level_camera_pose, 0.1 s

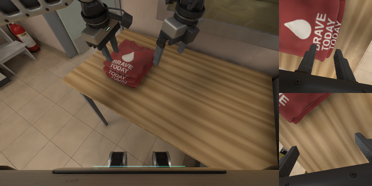R 103 259 333, -12 99 7, 80 6 60, 110. L -100 273 359, 9 98 16, -48 18 -86, 35. Base. Head 0 56. Camera 1175, 0 83 56, 100 0 0
R526565333488599507580506560110 L475568340509598516452518414035 B500500500 E500500

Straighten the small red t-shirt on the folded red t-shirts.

L475571339511597520453523415035 E499499
